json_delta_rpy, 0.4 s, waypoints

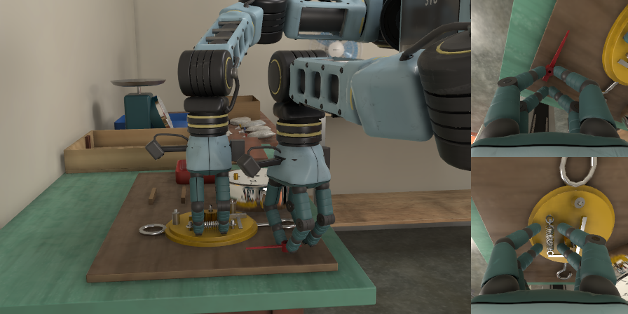R 460 51 39, 0 0 -100, -1 -100 0, 23, tips 19 -20 131, 19 20 131, -19 20 131, -19 -19 131. L 342 131 36, 0 0 -100, 42 -91 0, 8, tips 19 12 130, 19 -12 130, -19 -7 131, -19 4 131. Base. Camera 472 781 290, -7 -98 -21, -100 7 -2

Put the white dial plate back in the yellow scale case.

{"right": {"position": {"x": 0.1, "y": -0.2, "z": 14.3}, "grip": 0.22, "thumb": {"thumb_x": 0.0, "thumb_y": -0.2, "thumb_z": -0.1}, "index": {"index_x": 0.0, "index_y": 1.0, "index_z": 0.0}, "middle": {"middle_x": 0.0, "middle_y": 0.7, "middle_z": 0.0}, "ring": {"ring_x": 0.0, "ring_y": -1.5, "ring_z": -0.1}}, "left": {"position": {"x": 0.1, "y": -0.1, "z": 0.0}, "grip": 0.00, "thumb": {"thumb_x": 0.0, "thumb_y": -8.1, "thumb_z": -3.0}, "index": {"index_x": 0.0, "index_y": 12.5, "index_z": -5.6}, "middle": {"middle_x": 0.0, "middle_y": 12.3, "middle_z": -6.2}, "ring": {"ring_x": 0.0, "ring_y": -12.9, "ring_z": -6.9}}, "base": {"forward": -0.2, "left": -0.1, "turn_left": 0.0}}
